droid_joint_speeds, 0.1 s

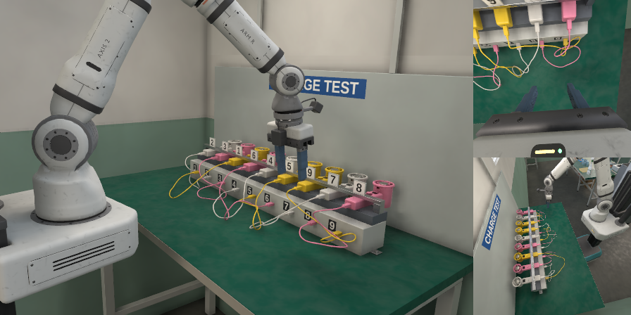R joints 36 22 112 6 39 -30, 479 -288 214, 14 -3 -99, -17 -98 0, 60. Torso joints 533. Base. Camera -308 -822 472, 72 66 -23, 68 -73 2

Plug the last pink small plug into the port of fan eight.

[-0.02, -0.36, 0.33, -0.16, 0.14, 0.10, 0.45, 0.000, 0.000, 0.000, 0.00]
